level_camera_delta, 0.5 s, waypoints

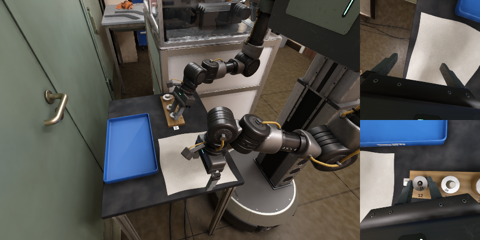R -25 549 607, -42 88 -23, -46 0 89, 37. L 74 526 304, -14 99 -4, -26 0 97, 110. Base. Camera 594, 0 69 72, 100 0 0

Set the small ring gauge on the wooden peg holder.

R502514501500500500512 L500500500 B500500500
